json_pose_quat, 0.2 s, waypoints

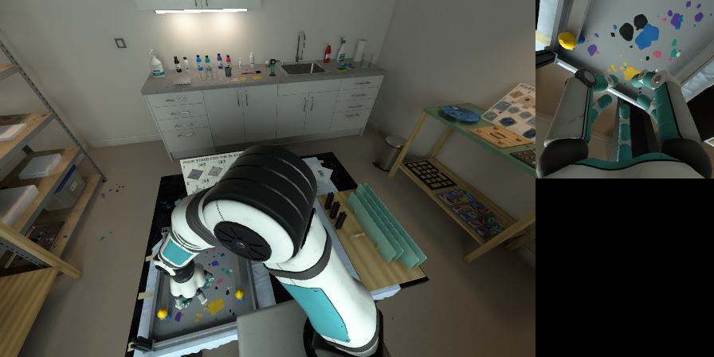R 300 352 168, 0 2 -100, -35 -94 -2, 43, tips 0 -30 146, 28 -9 147, 17 24 146, -17 24 146, -28 -9 146. Base. Camera 21 171 914, 70 -16 -70, -23 -97 0
{"arm": {"position": [0.300, 0.352, 0.168], "rotation": [0.011, -0.984, 0.175, 0.000], "gripper": 0.043, "thumb": [0.000, -0.030, 0.146], "index": [0.028, -0.009, 0.147], "middle": [0.017, 0.024, 0.146], "ring": [-0.017, 0.024, 0.146], "little": [-0.028, -0.009, 0.146]}, "base": [0.000, 0.000, 0.000]}

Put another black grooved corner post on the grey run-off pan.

{"arm": {"position": [0.325, 0.302, 0.169], "rotation": [0.006, -0.976, 0.218, -0.001], "thumb": [0.000, -0.029, 0.146], "little": [-0.029, -0.009, 0.146]}}
